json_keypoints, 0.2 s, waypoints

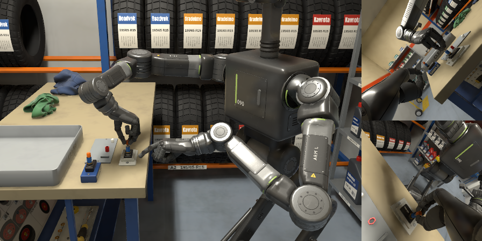R 455 -191 82, 0 0 -100, -99 14 0, 4, tips 15 35 124, 24 55 125, 7 53 125, -10 41 59, -22 40 53. L 440 1 62, 55 -17 -82, -62 58 -53, 0, tips 32 -78 95, 29 -110 122, 5 -40 64, -10 -38 59, -22 -37 55. Base. Camera 858 811 580, -49 -79 -37, -85 52 1
{"right": {"points": [454.5, -190.8, 201.5, 466.8, -192.5, 81.6, 443.1, -189.1, 81.5], "thumb": [15.0, 35.0, 124.4], "index": [23.7, 54.9, 125.5], "middle": [6.6, 52.8, 125.5], "ring": [-10.3, 41.4, 59.2], "little": [-21.7, 40.4, 53.4]}, "left": {"points": [373.9, 20.6, 159.8, 433.6, 6.4, 56.2, 445.9, -5.1, 66.8], "thumb": [32.4, -77.7, 94.5], "index": [28.9, -110.0, 121.6], "middle": [5.4, -39.8, 64.2], "ring": [-9.9, -37.6, 58.6], "little": [-22.1, -37.2, 54.8]}, "base": [0.0, 0.0, 0.000]}

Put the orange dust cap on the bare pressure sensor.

{"right": {"points": [454.4, -190.9, 195.5, 464.9, -192.3, 75.6, 445.1, -189.4, 75.5], "thumb": [15.9, 41.6, 122.7], "index": [22.9, 51.3, 124.1], "middle": [5.6, 51.0, 124.1], "ring": [-10.6, 41.6, 59.1], "little": [-21.3, 40.4, 53.2]}, "left": {"points": [373.6, 20.4, 159.6, 433.9, 6.3, 56.4, 446.2, -5.4, 67.0], "thumb": [32.4, -77.7, 94.4], "middle": [5.4, -39.9, 65.0], "ring": [-10.0, -38.1, 58.4], "little": [-21.3, -37.3, 55.6]}, "base": [0.8, 0.5, 0.000]}
